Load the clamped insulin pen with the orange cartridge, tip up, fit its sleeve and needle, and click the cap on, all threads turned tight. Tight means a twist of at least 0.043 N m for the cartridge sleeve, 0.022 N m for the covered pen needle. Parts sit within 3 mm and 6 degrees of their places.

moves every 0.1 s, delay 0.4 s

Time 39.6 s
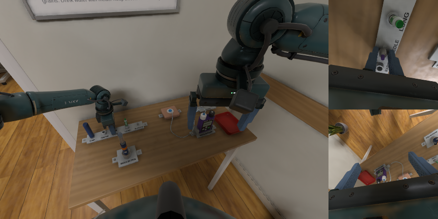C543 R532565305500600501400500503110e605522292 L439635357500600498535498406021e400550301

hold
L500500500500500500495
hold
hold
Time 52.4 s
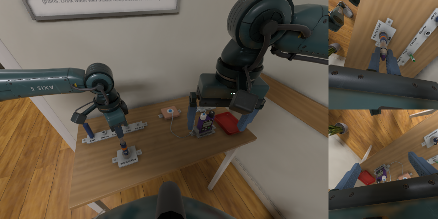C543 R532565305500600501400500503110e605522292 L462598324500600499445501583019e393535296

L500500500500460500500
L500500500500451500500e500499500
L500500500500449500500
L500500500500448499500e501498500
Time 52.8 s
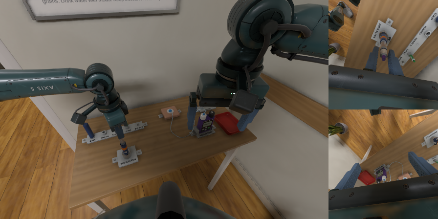C543 R532565305500600501400500503110e605522292 L462598324500600499443501582023e393535296

L500500500500448499500
L500500500500448500500
L500500500500449500500e500499500
L500500500500449500500
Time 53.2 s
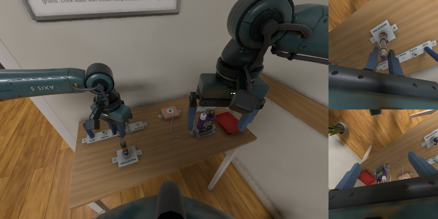C543 R532565305500600501400500503110e605522292 L462598324500600499405500530023e393535296

L500500500500448500500
L500500500500448500500e500498500
L500500500500449500500
L500500500500449500500
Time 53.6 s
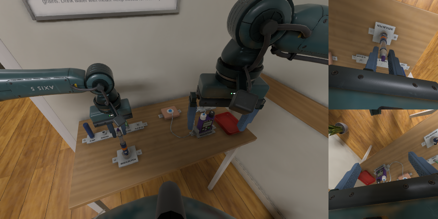C543 R532565305500600501400500503110e605522292 L462598325500600499410500456023e393534296

L500500500500448499500e501498500
L500500500500448499500
L500500500500449500500
L500500500500449500500
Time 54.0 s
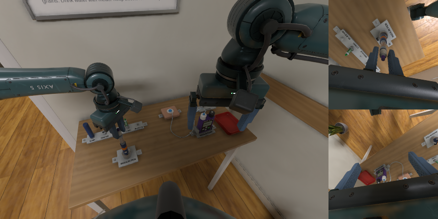C543 R532565305500600501400500503110e605522292 L462598325500600499466499406023e393533296

L500500500500448500500e501495500
L500500500500448500500
L500499500500452500500
L500500500500470500500
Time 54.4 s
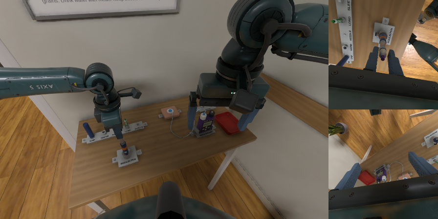C542 R532565305500600501400500503110e605522292 L462598324500600499540499408023e393533296

L500500500500489500500
hold
L500500500500500500495
hold
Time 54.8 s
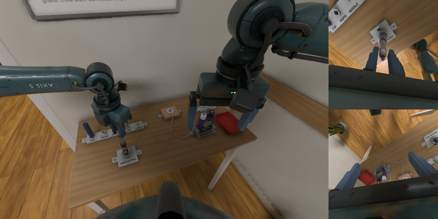C543 R532565305500600501400500503110e605522292 L462598324500600499592500460023e393532296

hold
L500500500500500500495
hold
L500500500500500500495
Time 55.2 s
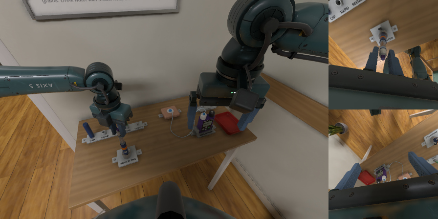C543 R532565305500600501400500503110e605522292 L462598324500600499595500469018e394532296

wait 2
L500500500500504500500
L500500500500521500500
L500500500500540500500
L501500500500550500500
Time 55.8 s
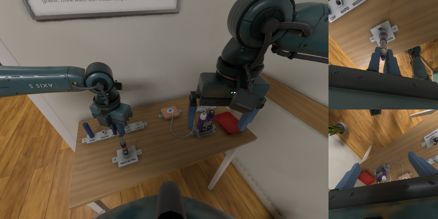C543 R532565305500600501400500503110e605522292 L462598325500600499595500469015e393532296

L501500500500551500500e500498500
L501500500500551500500
L501500500500552500500
L501500500500552500500
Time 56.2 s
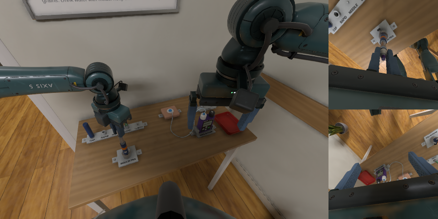C543 R532565305500600501400500503110e605522292 L462598324500600499582500442015e393532296

L501500500500551500500
L501500500500551500500e500499500
L501500500500552500500
L501500499500552500500
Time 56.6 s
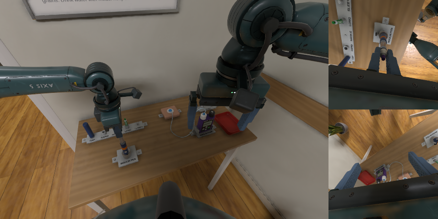C543 R532565305500600501400500503110e605522292 L462598325499600499519499402015e394532296

L501500499500552499500
L501500499500552499500
L501500499500551500500e500499500
L501500499500551500500
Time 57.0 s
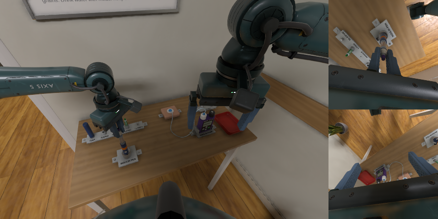C543 R532565305500600501400500503110e605522292 L462598325499600499446499416015e394533296

L501500499499552500500
L501500499499552500500
L501500499500552500500
L500500499500552500500e500500500
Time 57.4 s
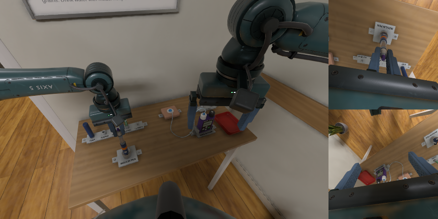C543 R532565305500600501400500503110e605522292 L462598325500600500403500476015e393534295

L500500499500548500500
L501500500500530500500
L501500500500512500500
hold
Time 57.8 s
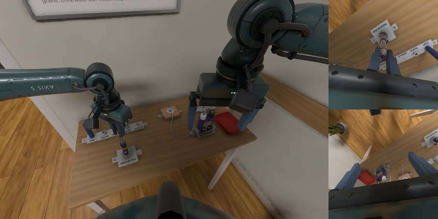C543 R532565305500600501400500503110e605522292 L462598325500600499413500550015e393535296

hold
L501501499500500499513
hold
L500500500
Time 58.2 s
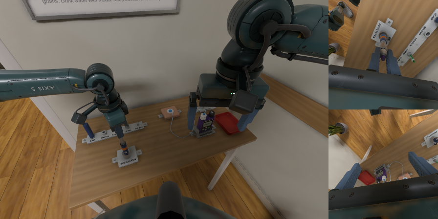C543 R532565305500600501400500503110e605522292 L462598325500600499444501583015e393535296

hold
hold
hold
L500494500500494500510
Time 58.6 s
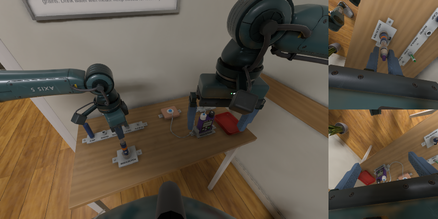C543 R532565305500600501400500503110e605522292 L462599324500600499445501583025e393535296

L500487500500488500500
L497478502500477500500
L492473505500467500500e495487494
L483481509500458500500e491489490
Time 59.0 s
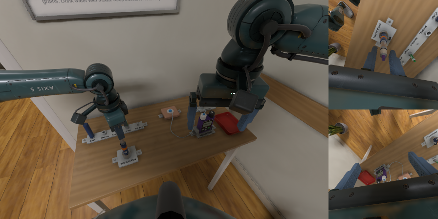C543 R532565305500600501400500503110e605522292 L462598325500600499444501583029e393535295

L473494513500454500500e487497487
L466505517500452500500e486501486
L463510520500451500500
L461511520500451500500
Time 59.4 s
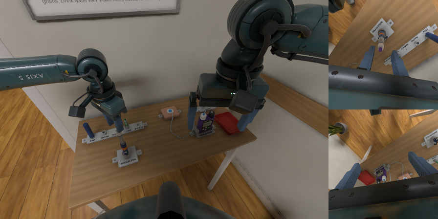C543 R532565305500600501400500503110e605522292 L460589326501600500417501555038e392531294

L461511519500451500500
L461512519500451500500
L461512520500451500500
L462511519500451500500e496502495
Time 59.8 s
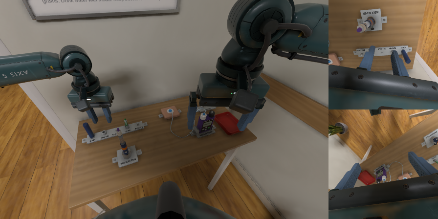C543 R532565305500600501400500503110e605522292 L445591334500600500401500486038e386531288

L464512518500453500500
L470517515501461501500
L477523511500471501500
L488521506500485500500
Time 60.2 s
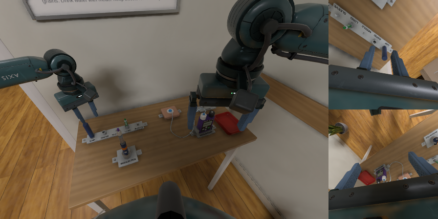C543 R532565305500600501400500503110e605522292 L429596342500600499435499424038e382534284

L496516502501495500500
L499509500
hold
hold
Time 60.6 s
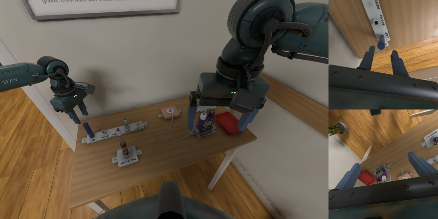C543 R532565305500600501400500503110e605522292 L417604348500600498482498402038e381536283

hold
L500504501
L499511502499500500496
L499522502
L500531502
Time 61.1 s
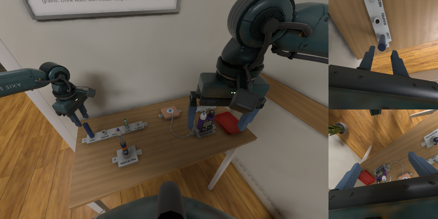C543 R532565305500600501400500503110e605522292 L417607348500600499484499401038e381538283

L500538501
L500539500501501500500
L499534499
L500525500e504508504
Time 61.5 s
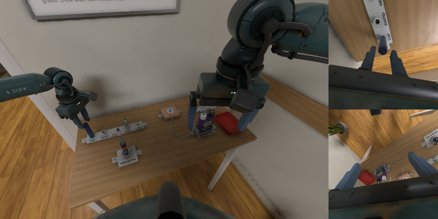C543 R532565305500600501400500503110e605522292 L416614349500600498484498401034e382540284

L500517500e503503503
L500511500
L500506500
hold
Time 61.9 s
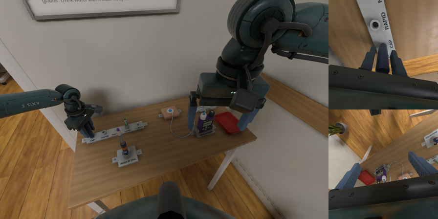C543 R532565305500600501400500503110e605522292 L416629349500600499483499401034e384546287

hold
L500500500500500500466
hold
hold
